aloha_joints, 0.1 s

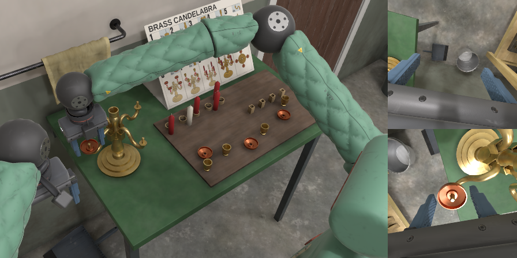R joints 121 -3 -108 81 -57 79 78, 707 282 176, 1 -4 -100, -5 -100 4, 60. L joints 158 79 -125 123 117 -110 45, 499 470 301, 0 0 -100, 0 100 0, 110. Torso joints 441. Base. Camera 21 532 1019, 50 -46 -74, -62 -78 7
[2.758, 1.378, -2.186, 2.146, 2.046, -1.924, 0.785, 1.00, 2.110, -0.044, -1.892, 1.421, -1.001, 1.384, 1.360, 0.55, 0.441, 0.000, 0.000, 0.000]

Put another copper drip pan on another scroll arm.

[2.758, 1.378, -2.186, 2.146, 2.047, -1.924, 0.786, 1.00, 2.112, -0.043, -1.890, 1.421, -0.999, 1.387, 1.360, 0.55, 0.441, 0.000, 0.000, 0.000]
